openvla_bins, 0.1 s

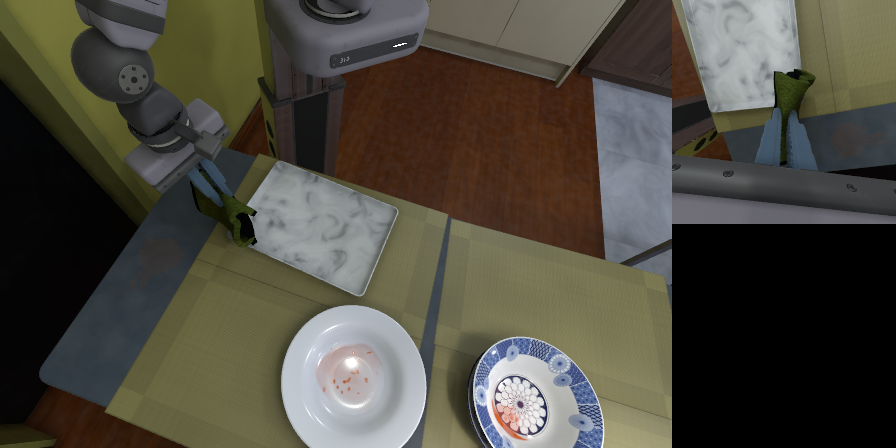R -202 -51 597, 9 40 91, -65 72 -26, 8. Camera 1395, 7 -48 -88

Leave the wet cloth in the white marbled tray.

141 127 130 131 139 137 12
